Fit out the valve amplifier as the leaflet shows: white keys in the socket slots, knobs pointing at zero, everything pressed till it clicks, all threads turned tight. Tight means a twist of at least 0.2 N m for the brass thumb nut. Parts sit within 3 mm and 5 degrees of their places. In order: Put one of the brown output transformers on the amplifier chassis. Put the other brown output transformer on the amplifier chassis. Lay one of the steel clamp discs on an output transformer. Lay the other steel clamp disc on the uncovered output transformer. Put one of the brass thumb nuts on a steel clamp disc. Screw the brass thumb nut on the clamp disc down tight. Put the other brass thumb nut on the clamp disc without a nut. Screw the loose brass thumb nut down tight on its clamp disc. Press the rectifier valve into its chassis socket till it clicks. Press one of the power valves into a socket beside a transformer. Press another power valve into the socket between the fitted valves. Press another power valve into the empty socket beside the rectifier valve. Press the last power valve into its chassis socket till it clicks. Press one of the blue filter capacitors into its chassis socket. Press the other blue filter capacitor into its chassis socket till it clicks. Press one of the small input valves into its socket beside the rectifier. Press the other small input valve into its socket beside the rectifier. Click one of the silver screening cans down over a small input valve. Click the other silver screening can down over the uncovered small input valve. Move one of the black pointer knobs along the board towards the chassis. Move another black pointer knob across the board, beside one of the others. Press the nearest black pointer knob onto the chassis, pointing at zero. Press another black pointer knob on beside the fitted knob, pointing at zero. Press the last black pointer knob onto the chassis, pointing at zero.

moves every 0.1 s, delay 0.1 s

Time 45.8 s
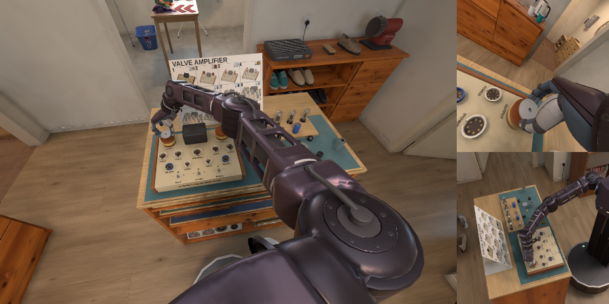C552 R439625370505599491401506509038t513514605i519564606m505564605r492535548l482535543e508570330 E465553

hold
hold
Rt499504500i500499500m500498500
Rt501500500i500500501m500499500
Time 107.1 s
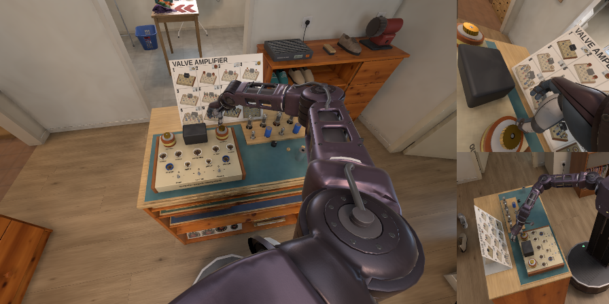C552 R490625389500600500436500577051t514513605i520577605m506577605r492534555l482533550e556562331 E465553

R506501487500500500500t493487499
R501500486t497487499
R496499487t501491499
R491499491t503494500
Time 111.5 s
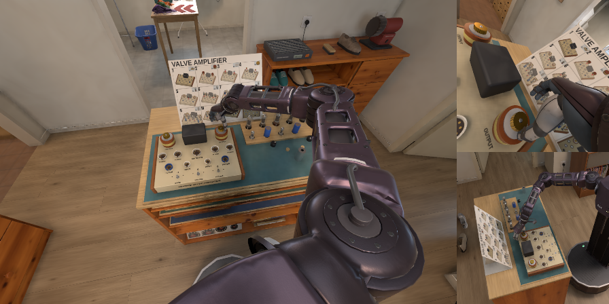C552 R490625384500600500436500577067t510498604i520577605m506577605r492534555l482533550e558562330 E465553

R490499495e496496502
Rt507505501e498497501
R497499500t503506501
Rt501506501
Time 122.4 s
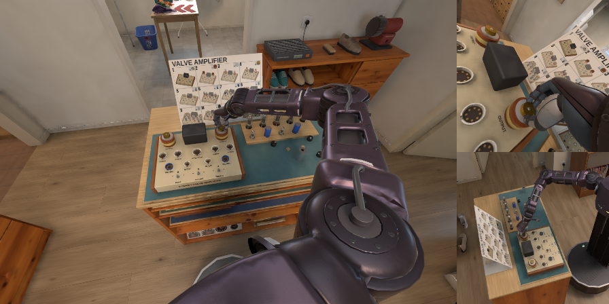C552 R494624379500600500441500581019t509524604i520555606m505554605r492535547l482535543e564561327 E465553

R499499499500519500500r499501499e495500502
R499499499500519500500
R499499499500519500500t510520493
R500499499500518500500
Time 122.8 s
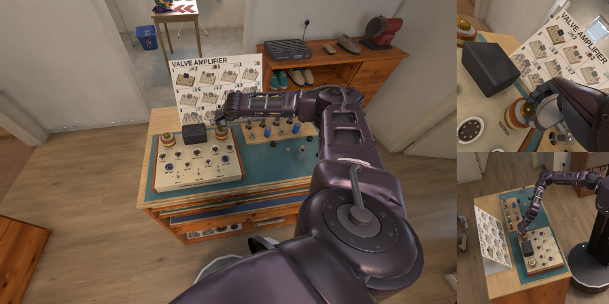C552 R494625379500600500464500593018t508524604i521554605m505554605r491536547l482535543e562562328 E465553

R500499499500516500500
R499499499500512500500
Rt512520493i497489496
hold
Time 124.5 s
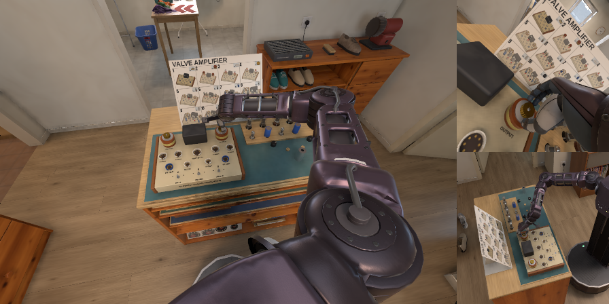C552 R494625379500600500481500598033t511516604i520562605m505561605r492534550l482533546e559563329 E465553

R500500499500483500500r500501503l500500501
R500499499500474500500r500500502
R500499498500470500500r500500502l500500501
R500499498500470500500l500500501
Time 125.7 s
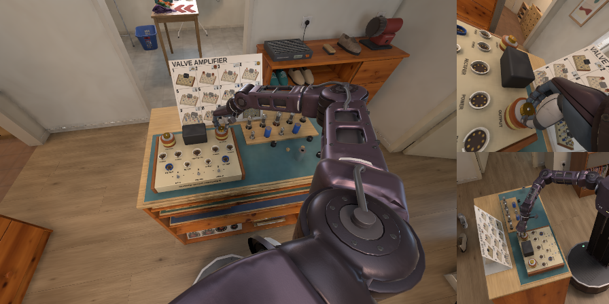C552 R494625379500600500417500555021t512522605i520556606m505555605r492534555l482533550e564560328 E465553

Rt502519494i499490497m500492497
Rt502517495i499490497m500492497r500500497
Rt502517495i498488497m500491497l501500498
Rr500500498
Rr500500498l501501498
Rt503520494i498487496m499491496r500500498l500500498
Rt504523492i498486495m499489495r500500498l500500498
R500499498501504500500t504524491i498485495r500500498l500500498
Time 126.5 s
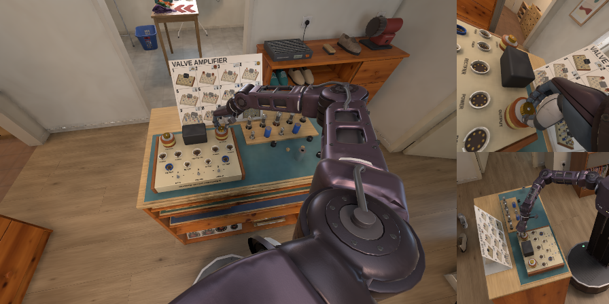C552 R494625379500600500417500555019t512523605i520555606m505554605r492534551l482533546e564560328 E465553

R500499498500510500500t503517495i498489497m500492497r500501498
R500499498500515500500r500501498
R500499498500517500500t505520494i497488496m500491497l500501499
R500499498500518500500t506522492i497486495m500490496r500501499
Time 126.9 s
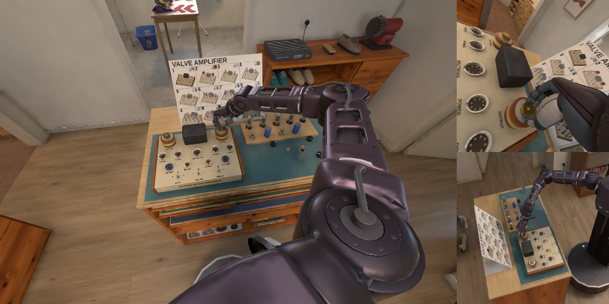C552 R494625379500600500426500567019t510523604i521555606m505554605r492535548l482534544e564560328 E465553

R500499499500518500500t507524491i497485495m499488495
R500499499500518500500l500501499
R500499499500519500500i497486495r500501499
R500499500501519500500t510524491
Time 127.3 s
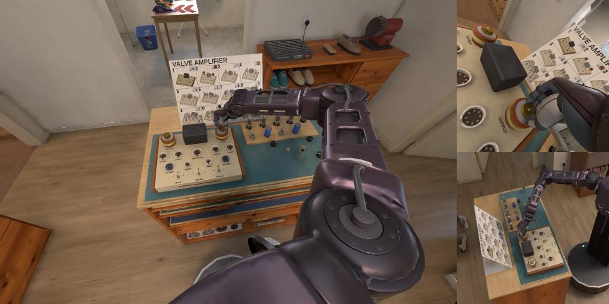C552 R494625379500600500444500583018t508524604i521554606m505555605r492535548l482535543e564561328 E465553

R501499500501519500500
R501499500500519500500
R501499500500518500500t513524491e492498504
R501499500500516499500
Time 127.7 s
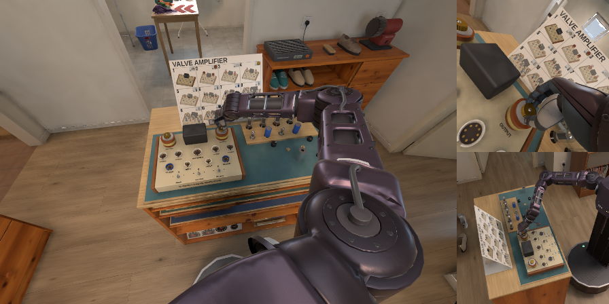C552 R494625379499600500467500595018t507523604i521553605m505555605r492536547l482535542e561562329 E465553

R502499499500512499500
R500499498500507500500
Rt512524491i497485495m500492496
hold
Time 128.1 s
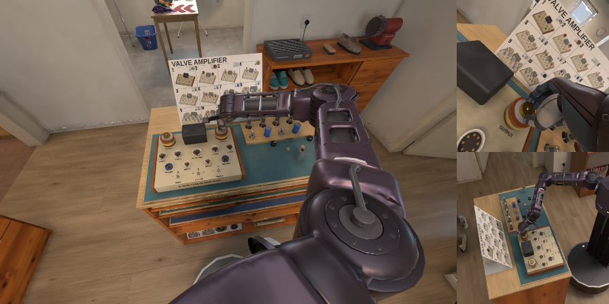C552 R495625379500600500481500598017t509524604i520555606m504552605r492536547l482535542e559561329 E465553

hold
Rt510517495i498489497m500494498
Rt503505499i499497499m500498499
R498499499t500499500i500501500m500501500
Rt500497500i500503500m500503500
Rt501495500i500505500m500505500
Rt504492500i500508499m500510500r500499501l500499501
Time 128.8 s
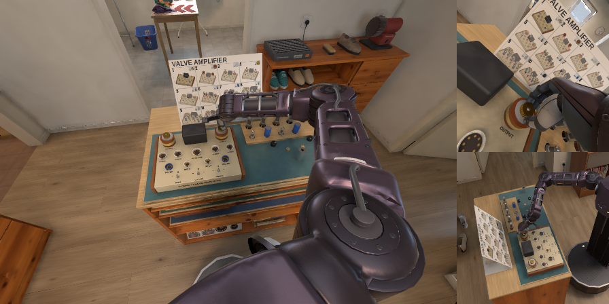C552 R494625379500600500481500598022t508521604i521557606m504554605r492536547l482535542e559561330 E465553

Rt504494500i499505499m501508500r500498505l500498504
Rt503497500m501505500r500499504l501497504
Rt501500500m501501500r500499503l501499505
Rr499501503
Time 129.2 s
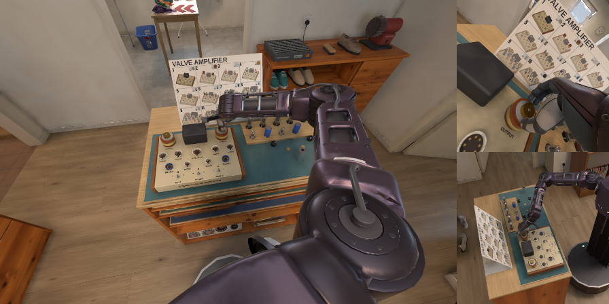C552 R494624379500600500481500598036t512515604i520563605m505563605r492534551l482533546e559561330 E465553

Rt500501500
Rr500500503l500500502
hold
Rt500498500i500502500m500502500
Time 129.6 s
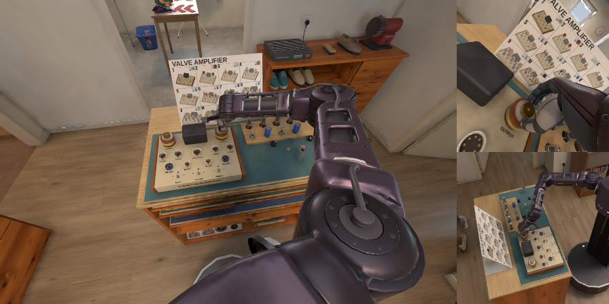C552 R494625379500600500481500598035t512516604i520563605m505563605r492534554l482533550e559561330 E465553

R506495501t500492500i500508500m500508500r500499501
R515488505
R529487511
R542492517500501500500
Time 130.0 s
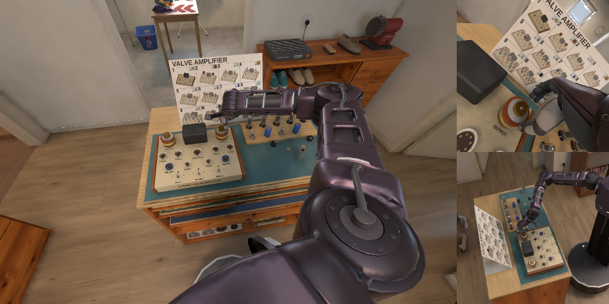C552 R501621382500600500481500598049t512509604i520570605m505570605r492534555l482533550e564560328 E465553

R551497521
R554498523
R553498523500501500500
R553498522
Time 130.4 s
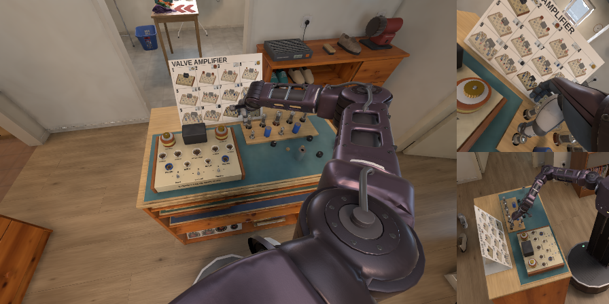C552 R522620391500600500483500598050t512508604i520571605m505571605r492533555l482533550e573558323 E465553

R553498522
R554498523501501500500
R554498523501502500500
R553498522
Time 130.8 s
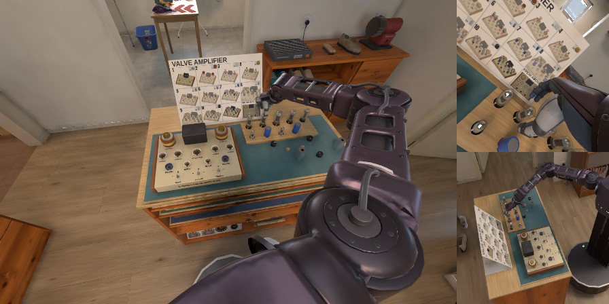C552 R544620401499600500484500599050t512508604i520571605m505571605r492533555l482533550e577557320 E465553

R547499520
R538499516500501499500e492502506
R523499510e492500505
R511498504
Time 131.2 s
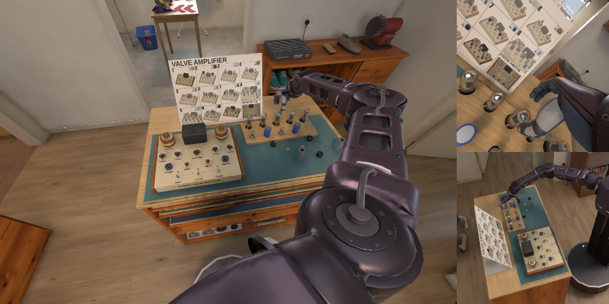C552 R560620408500600500485500599050t512508604i520571605m505571605r492533555l482533550e575558321 E465553

hold
hold
R499501498t500502500i500498500m500499500
R498512498500499500500t501505500i500497500
R498524497500498500500t501510500i500495500m500496500r500501498l500500499
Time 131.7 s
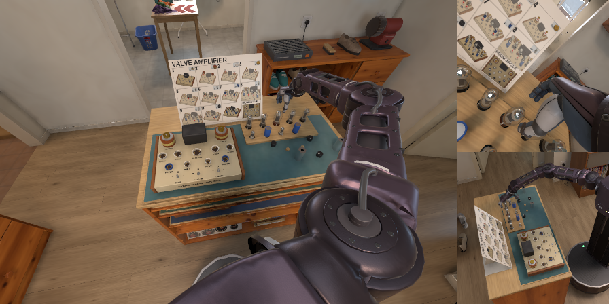C552 R561621408500600500485500599049t512509604i520570605m505570605r492533555l482533550e575559322 E465553

R498527498t500503500i500498500m500499500r500501500l501500500
R499523499t500498500i500501500r500500501l500500501
R499513499501500500500l500500501
R499504498
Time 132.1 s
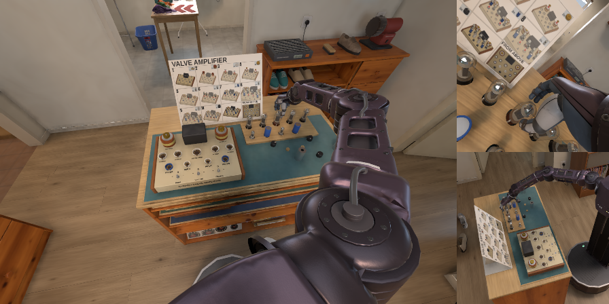C552 R561631408500600500484500599044t513512604i520568605m505569605r492534555l482533550e572563323 E465553

hold
Rt500505500i500495500m500495500
hold
Rt500505500i500495500
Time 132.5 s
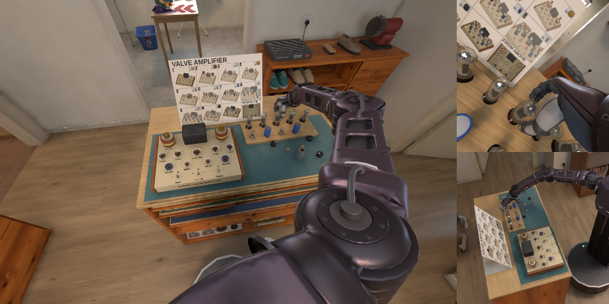C552 R561631408500600500484500599041t513513604i520566605m505567605r492534556l482533550e572563323 E465553

Rt500504500i500496500m500495500
Rt500504500i500496500
Ri500496500m500496500
Rt500501500i500496500m500496500
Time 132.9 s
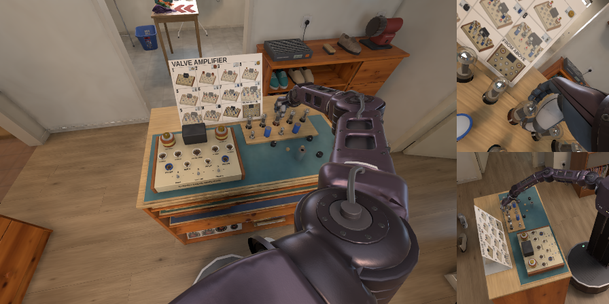C552 R561631408500600500484500599032t513517604i520561605m505562605r492534556l482533550e572563323 E465553

Rt500503500i500499500m500499500
Rt501511498i500497500m500496499r500500498l500500498
Rt501519496i499494499m500494498l501500498
Rt501519495i499492498m500492497r500500497
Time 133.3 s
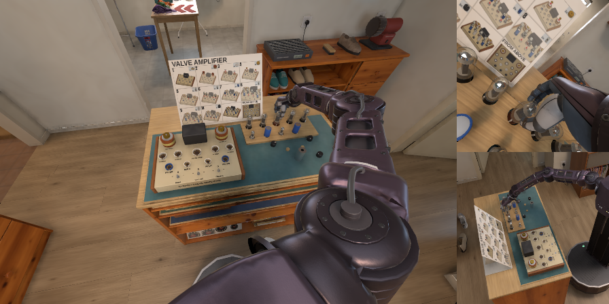C552 R561631408500600500484500599029t513519604i520560605m505561605r492534555l482533549e572563323 E465553

Rt501519495i499489498m500489497l501500498
Rr500500498
Rr500500498l500500498
Rt502519494r500500498l500500498
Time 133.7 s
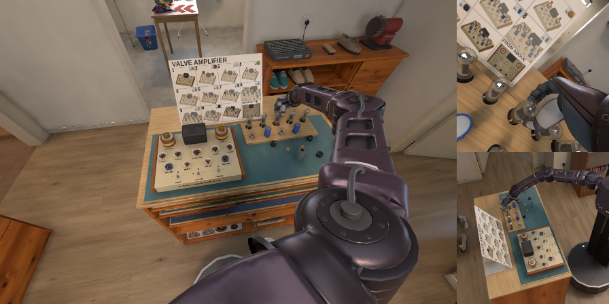C552 R561631408500600500484500599028t513519605i520559606m506560605r492534552l483533547e572563323 E465553

hold
R499492498r500500498l500500498
R499477498
R497460498
R495448496r500501498l500501499
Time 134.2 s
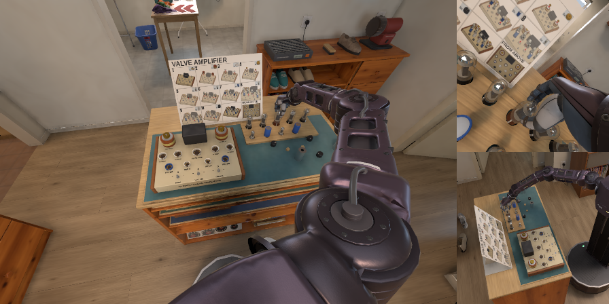C552 R561626408500600500484500599028t513520604i520559606m506560605r492533550l482533545e575559321 E465553

R486450490500498500500
R471460482500496500500
R459473475500495500500
R451485471500495500500
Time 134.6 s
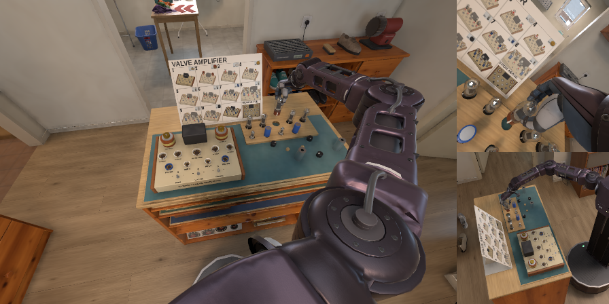C552 R553608403500600501480499598028t513520604i520559606m506560605r492534548l482534544e581553317 E465553

R448494470499495500500r499501499l500501499
R448496470499494500500
R447497470499494500500e496498504
R448497470500494501500e492498507
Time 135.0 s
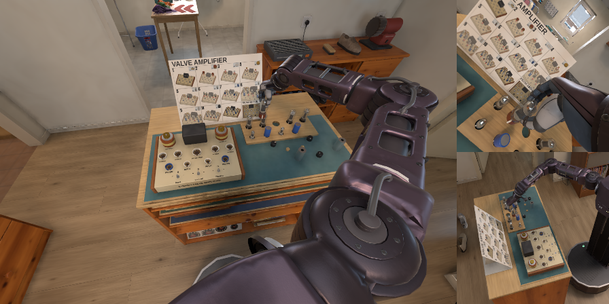C552 R533605392501600501473499596028t513520604i520559606m506560605r491535547l482535543e581553317 E465553

R448496470500494501500e489499509
R449496470499494500500e486500511
R449496470499494500500
R448496469499494500500
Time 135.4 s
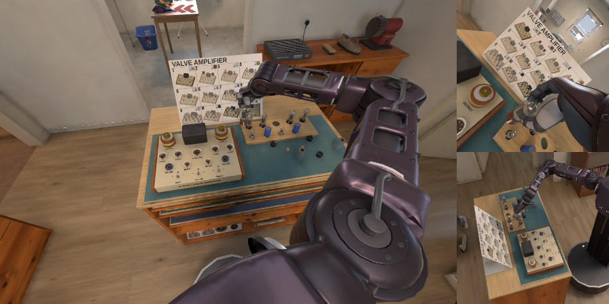C552 R512603380500600501466500594028t513520604i520559606m506560605r491535547l482535543e576553322 E465553

R448496469500494500500
R448496470500495500500
R449497470500495500500
R449497470500494500500e464499516
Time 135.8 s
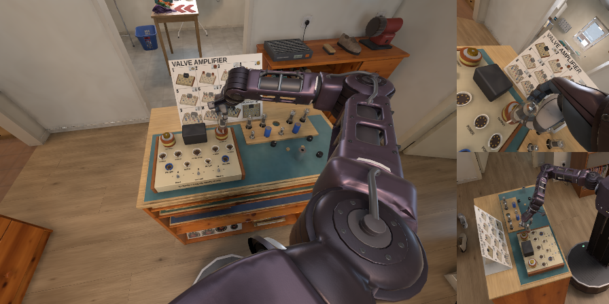C552 R491602368500600501459500591028t513520604i520559606m506560605r491535547l482535543e564554328 E465553

R451504471500494500500
R457516474499495500500
R468528480499496501500
R483532490500498501500
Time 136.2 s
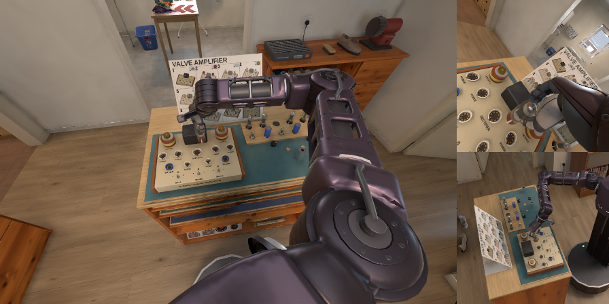C552 R472606357501600500452500588028t513520604i520559606m506560605r491535547l482535543e551557333 E465553

R494525495
R499512498
R500503498
hold
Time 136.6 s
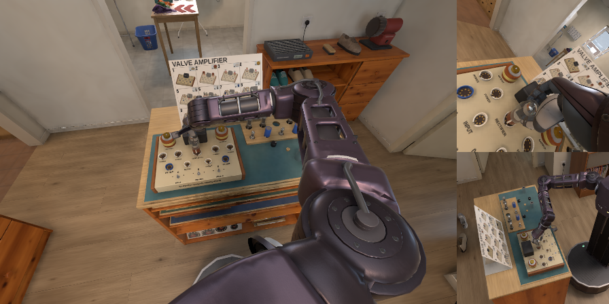C552 R469615356500600500451500587028t513520604i520559606m506560605r491535547l482535543e549561333 E465553

hold
R501500499501500500500
R501501498502500501500
R501504498
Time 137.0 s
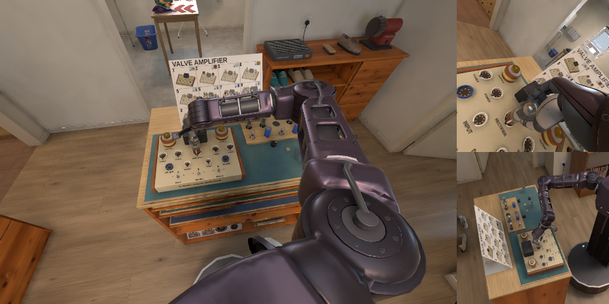C552 R470615356499600501451499587028t513520604i520559606m506560605r491535547l482535543e549561333 E465553

R501506498
R500508499
R500507499
R499504499
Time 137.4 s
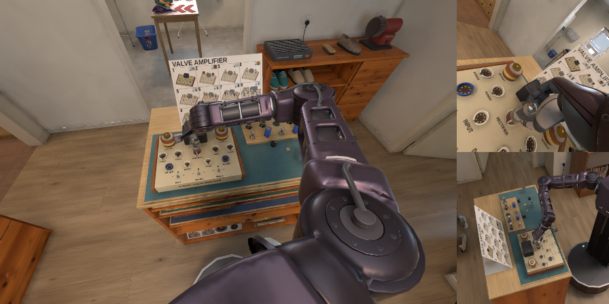C552 R470618356499600502451498587028t513520604i520559606m506560605r491535547l482535543e549563333 E465553

hold
hold
hold
Rt503526491i498486495m499486494r500501500
R500500499t504528490i498485495m499485494
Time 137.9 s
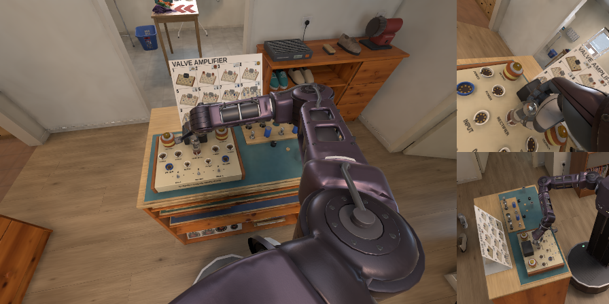C552 R470619356499600502451498587027t513520604i520559605m506560605r491535547l482535543e549563333 E465553

R500504499t504529490i498484495m499484494
R500509499e499501500
R500513499
R500516499
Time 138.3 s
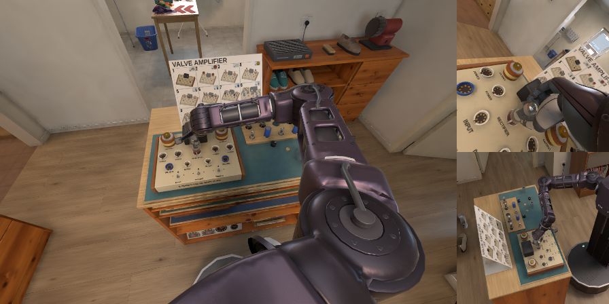C552 R469619356498600502451497587027t513519604i520558605m505559605r491536547l482535543e549563334 E465553

R500517499t502530489i498486496
hold
hold
R500505500
R500497500t502526491i498487496m500486495
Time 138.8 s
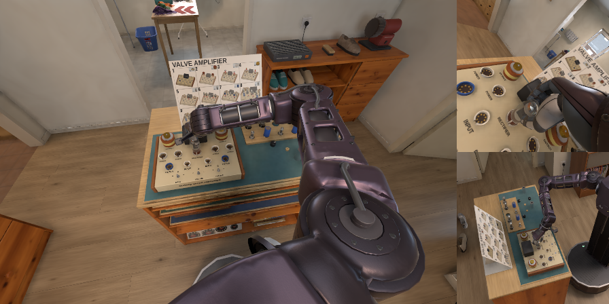C552 R469619357498600503451496587027t513520604i521559605m505560605r491536547l482535543e549563334 E465553

R500496500t502524492i498488497m500487496
Rt502523493m500488496
R500497498501500500500i498489497m500489496
Rt501522493
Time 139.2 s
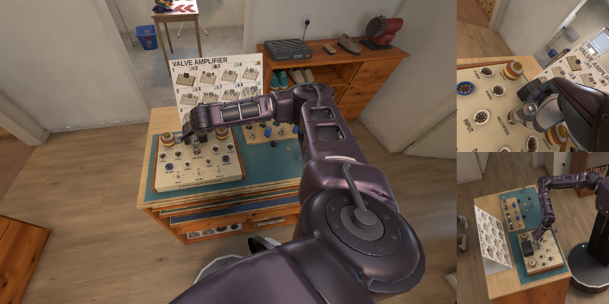C552 R470619355499600501451498587027t513520604i520559605m505559605r491536547l482535543e549562333 E465553

Rm500489496
R500498499t500511498i499494499m500494499
R500499499t500501500i501500500m500500501
Rt500498500i500502500m500502500
Rt500497500i500504500m500504500
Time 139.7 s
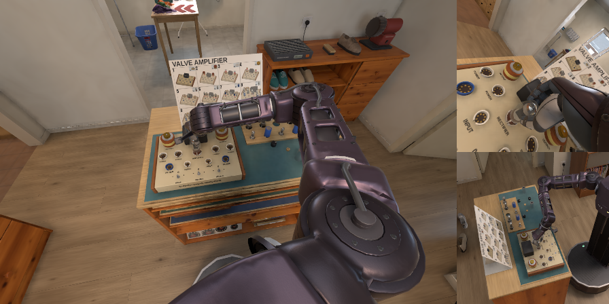C552 R470619356499600502451498587030t513518605i521560605m505560606r491536547l482535543e549562333 E465553

Rt500490500i499510500m500510499r500500501l500500501
R499500499m500508499r500499504l501498502
Rt500494500i500505500m500504499r500499503l500498504
Rt499499500r500499505l500499503
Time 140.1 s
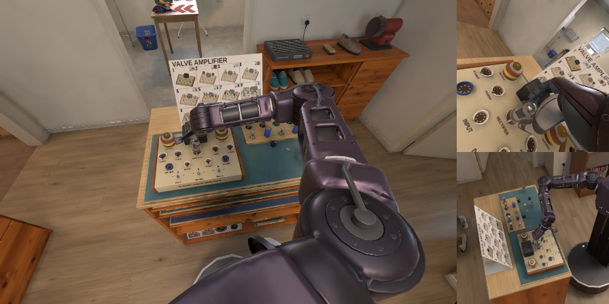C552 R470619356499600502451498587047t513510605i520569605m505569605r491535549l482534544e549562333 E465553

R501499499t499503500m501500500r500499505l500500505
R506493503500501500500t500508499i500497500m501498500
R513488510500502500500t500503500m500497500
R525491520500503500500t500507500i499496500m500496500
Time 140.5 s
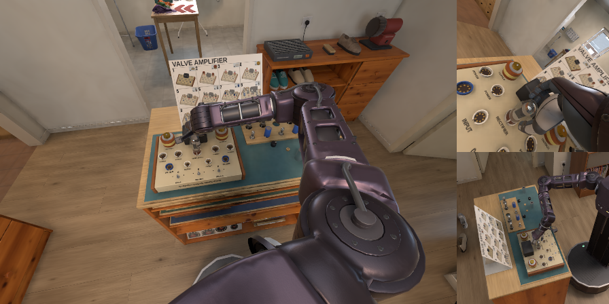C552 R472617357499600502452498587042t513514604i520568605m506568605r491534555l482533549e552561332 E465553

R535497528500504500500t500498500i500499500m500499500
R541501532500506500500e528493491
R541502533500506500500e525493491
R540501532500505499500e520494492
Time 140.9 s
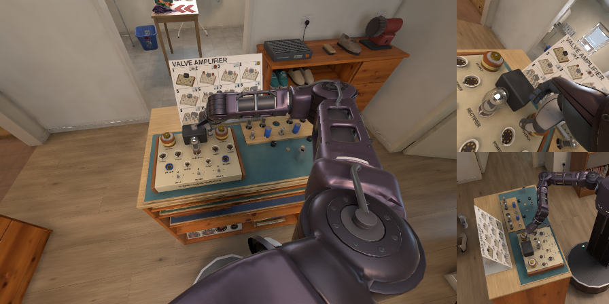C552 R486616369499600502457498590040t513513604i520566605m505566605r491534555l482533550e562558329 E465553

R540501533499505499500
R541502533500506500500
R541502533500506500500
R540501532500505499500
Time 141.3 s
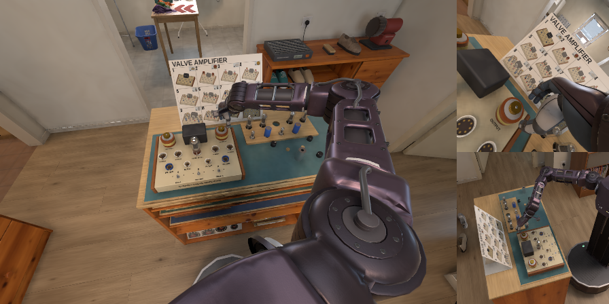C552 R503617382499600501464499593042t513512604i520566605m505566605r491534555l482533550e569557326 E465553

R540501532500505499500
R540501532500506500500
R538502531500505500500
R529507524500504500500
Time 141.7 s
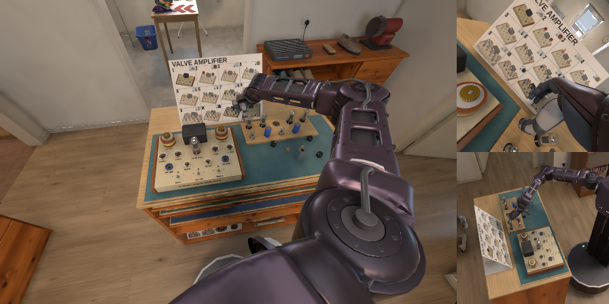C552 R519618396500600500471500596042t513512604i520566605m505566605r491534555l482533550e570558325 E465553

R518512515
R508509506501502499500
R502504501501501499500
hold
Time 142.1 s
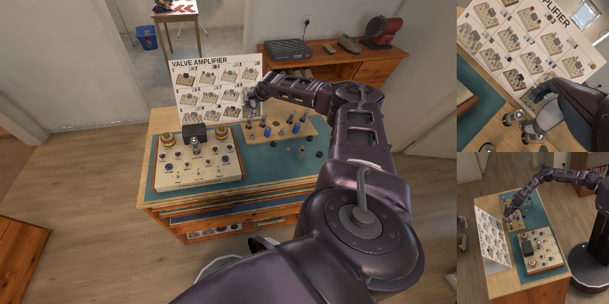C552 R526621402500600500475500597042t513512604i520566605m505566605r491534555l482533550e569559325 E465553

hold
hold
R499511498500501500500t500503500i500498500m500499500
R500523498500502500500t500508499i500496499m500497499r500500499l501500499e494506502
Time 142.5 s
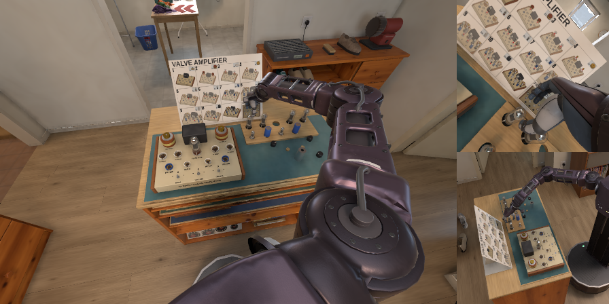C552 R526623402500600500475500597041t513513604i520566605m505566605r491534555l482533550e568560326 E465553

R500527499500502500500t500503500i500498500m500499500r500500501l501500500e491507504
R500522499t500507499i499496499m500496499r500500499l500500499
R499513499t500498501i500500501m500499501r500500501l500500501
hold
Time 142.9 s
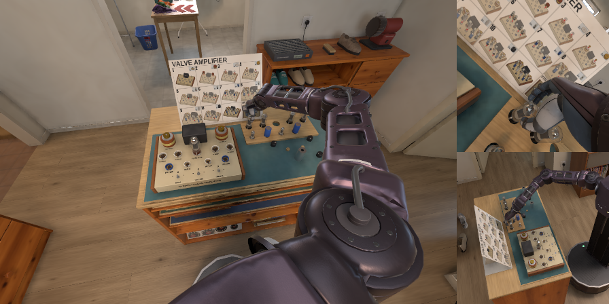C552 R526632402500600500477500597031t513519604i520562605m505563604r492534555l482533549e566562326 E465553

hold
Rt500505500i500494500m500495500
Ri500493500
Ri500493500m500495500
Rt500505500i500493500m500495500
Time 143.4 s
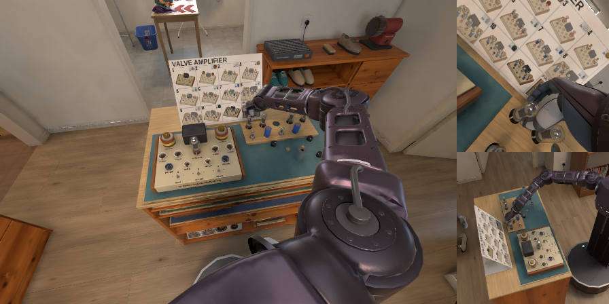C552 R526632402500600500477500597026t513520605i520558606m505559605r492534556l482533550e565562327 E465553

Rt500499500i500498499m500495500
Rt500501500i500496499m500499500
Rt501508498i499495499m500498499r500500499l500500499
Rt501515496i499493498m500497498r500500497l500500498
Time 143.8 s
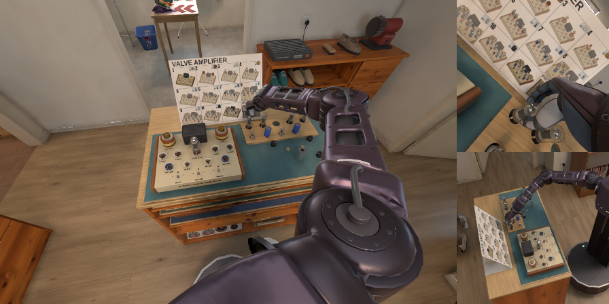C552 R526632402500600500477500597025t512519605i520555606m505556606r492534556l482533550e565562327 E465553

Rt501516496i499492498m500495498l501500498
Rt501515496i499491498m500494498l501500498
Rr500500498l501500498
Rt502515496i498491497r500500498
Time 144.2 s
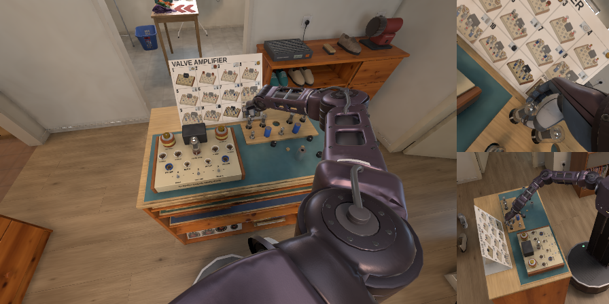C552 R526632402500600500477500597022t512521604i521555606m506557605r492534553l482533548e565562327 E465553

Rm499493498r500500498l500500498
Ri498491497r500500498l500500498
R500491498t502516496r500500498
R500478498r500500498l500501498
